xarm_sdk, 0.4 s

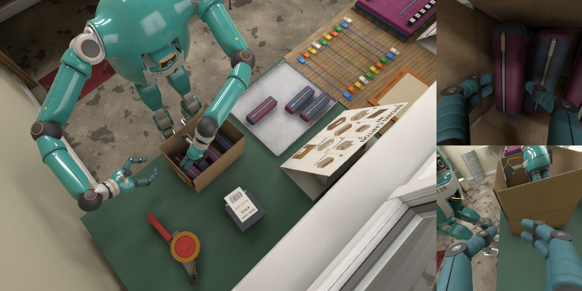R 499 -271 154, -21 84 -50, 97 14 -19, 40, tips 0 -29 145, 12 28 147, -12 28 146. L 567 -134 84, 9 -44 -89, -19 87 -45, 54, tips 0 36 145, 12 -35 146, -12 -35 146. Base. Camera 908 -199 1096, -33 19 -93, 54 84 -2
right.set_servo_cartesian([499.5, -270.7, 154.2, -159.4, -58.0, 80.4])
right.set_gripper_position(269)
right.move_thumb(0.0, -29.1, 145.2)
right.move_index(11.5, 28.2, 146.7)
right.move_middle(-11.5, 27.7, 146.4)
left.set_servo_cartesian([566.8, -134.4, 84.0, -153.2, -0.7, -167.8])
left.set_gripper_position(366)
left.move_thumb(0.0, 36.0, 145.3)
left.move_index(11.5, -35.4, 146.2)
left.move_middle(-11.5, -35.4, 146.4)
base.move(0.0, 0.0, 0.0)

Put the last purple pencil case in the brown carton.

right.set_servo_cartesian([499.6, -271.0, 154.2, -159.5, -58.0, 80.4])
right.set_gripper_position(271)
right.move_thumb(0.0, -29.4, 145.3)
right.move_index(11.5, 28.0, 146.1)
right.move_middle(-11.5, 28.3, 146.4)
left.set_servo_cartesian([557.8, -79.5, 174.3, -164.6, -1.9, -161.1])
left.set_gripper_position(380)
left.move_thumb(0.0, 37.1, 145.3)
left.move_index(11.5, -36.6, 146.3)
left.move_middle(-11.5, -35.5, 146.4)
base.move(0.0, -0.1, 0.0)
